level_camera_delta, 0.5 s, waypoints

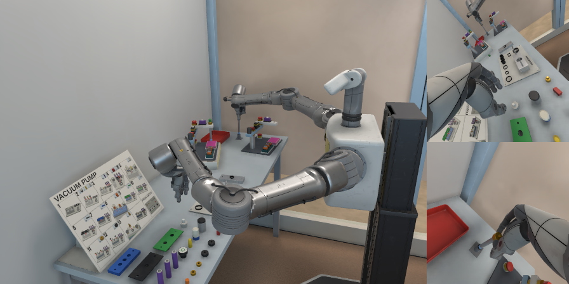R 133 664 2091, 1 100 2, 18 -2 98, 7, tips 17 34 122, 19 67 123, 7 47 74, -11 43 66. L -156 651 1128, 0 100 0, -20 0 -98, 37, tips 14 -24 134, 26 -77 135, 7 -78 135, -11 -43 71. Base. Camera 1583, -2 36 93, 100 5 0

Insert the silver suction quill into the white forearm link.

R564397461500514501493t500508498i501494497m500500495r500501496 L501500500500500500500t500500500i500499500m500500500r500500500 B500500500
